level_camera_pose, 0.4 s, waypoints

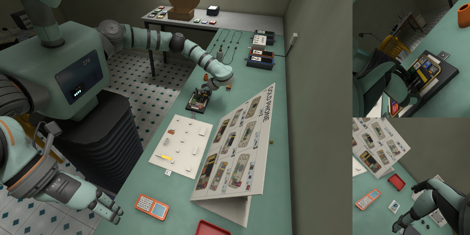R -166 362 99, 0 100 0, 93 0 -38, 81, tips 13 -10 103, 18 89 104, 3 90 105. L 126 616 702, 1 100 0, 93 -1 -38, 11, tips 14 -23 89, 15 -56 90, 5 -36 63. Base. Camera 629, -2 74 68, 100 2 0
R458590275500600500593500462081t500500500i500500500m500500500 L532654426501600500593499462011t500500500i500500500m500500500 B500500500

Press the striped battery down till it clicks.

R459590275 L532654426501600501593500462015t501503503i499497504m499500500 B500501500
